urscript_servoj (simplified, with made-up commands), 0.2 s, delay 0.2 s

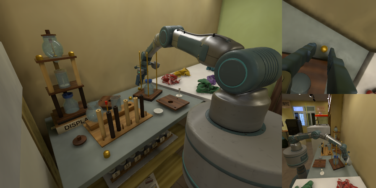R joints -3 70 47 12 47 141, 842 80 64, 25 17 -95, 56 -83 0, 38. Torso joints 197. Base. Camera -227 411 453, 87 -27 -41, -32 -95 -6
servoj([-0.0493, 1.2270, 0.8250, 0.2174, 0.8282, 2.4672])
rq_move(148)
set_torso([0.197])
set_base([0.000, 0.000, 0.0000])

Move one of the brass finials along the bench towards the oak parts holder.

servoj([-0.0510, 1.2616, 0.7884, 0.2165, 0.8299, 2.4700])
